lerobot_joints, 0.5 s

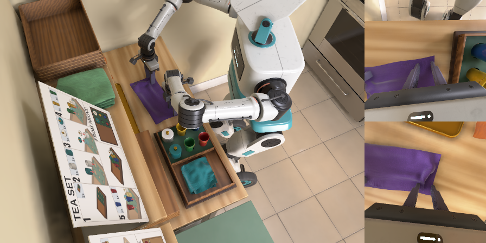R joints 92 32 -111 86 93 -70 25, 509 -175 14, 0 0 -100, 47 -88 0, 38. L joints 100 12 -119 100 -84 61 112, 402 22 14, 0 -1 -100, -46 89 -1, 37. Torso joints 285. Base. Camera 437 776 1230, -5 -49 -87, -100 7 3
{"right_j1.pos": 92.1, "right_j2.pos": 32.1, "right_j3.pos": -111.1, "right_j4.pos": 86.0, "right_j5.pos": 93.4, "right_j6.pos": -69.9, "right_j7.pos": 25.2, "right_grip.pos": 29, "left_j1.pos": 99.8, "left_j2.pos": 11.6, "left_j3.pos": -119.2, "left_j4.pos": 99.6, "left_j5.pos": -84.3, "left_j6.pos": 61.3, "left_j7.pos": 111.7, "left_grip.pos": 29, "t1.pos": 285.4, "forward.pos": 0.0, "left.pos": 0.0, "turn_left.pos": 0.0}

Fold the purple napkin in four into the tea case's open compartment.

{"right_j1.pos": 93.1, "right_j2.pos": 30.0, "right_j3.pos": -112.9, "right_j4.pos": 87.7, "right_j5.pos": 89.4, "right_j6.pos": -71.0, "right_j7.pos": 30.0, "right_grip.pos": 29, "left_j1.pos": 99.6, "left_j2.pos": 11.6, "left_j3.pos": -119.4, "left_j4.pos": 99.5, "left_j5.pos": -84.2, "left_j6.pos": 61.3, "left_j7.pos": 111.6, "left_grip.pos": 29, "t1.pos": 285.1, "forward.pos": 0.0, "left.pos": -0.1, "turn_left.pos": 0.0}
